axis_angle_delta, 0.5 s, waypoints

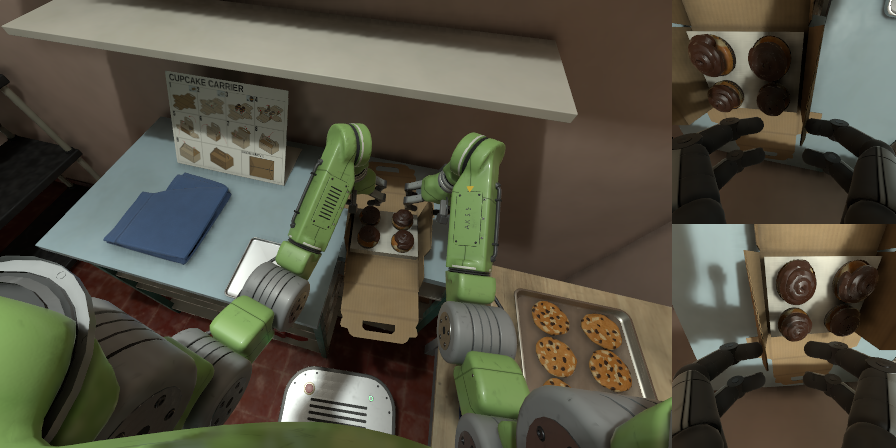R 584 -161 143, 27 13 -95, -2 99 13, 40, tips 19 -28 130, 18 28 130, -18 28 130, -18 -28 131. L 585 10 144, 27 -14 -95, 2 99 -14, 40, tips 18 28 130, 18 -28 131, -18 -28 130, -18 28 130. Base. Head 8 57. Camera 104 9 750, 54 8 -84, 14 -99 0

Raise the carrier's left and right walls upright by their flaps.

right position: -0.1 -0.2 0.1; rotation: 0.99 -0.02 0.10 0.2; gripper: 4.0; thumb: 0.0 0.0 0.0; index: 0.0 0.0 0.0; middle: 0.0 0.0 0.0
left position: -0.1 0.3 0.0; rotation: -0.94 -0.05 -0.33 0.1; thumb: 0.0 -0.1 0.0; index: 0.0 0.0 0.0; middle: 0.0 0.0 0.0; ring: 0.0 0.0 0.1
base: 0.0 0.0 0.0
